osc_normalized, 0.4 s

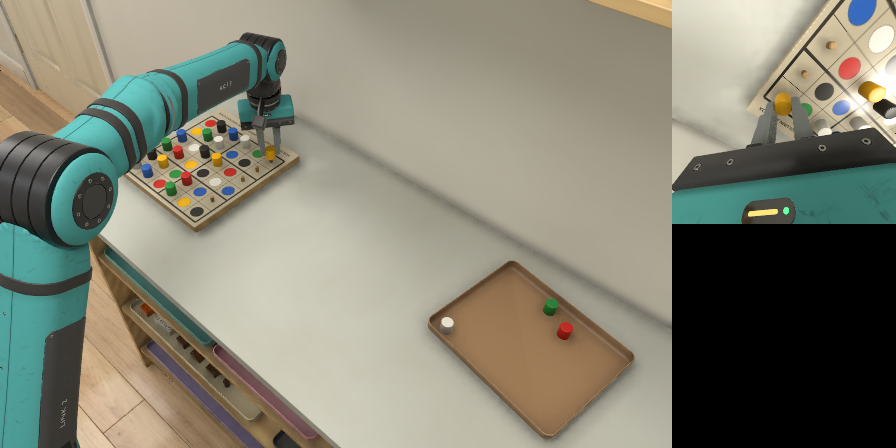R 688 572 56, 0 0 -100, -96 27 0, 20. Camera 364 -394 886, 31 61 -73, 89 -45 0

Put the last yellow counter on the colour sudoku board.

[0.004, 0.000, -0.062, 0.000, 0.000, 0.000, 0.79]
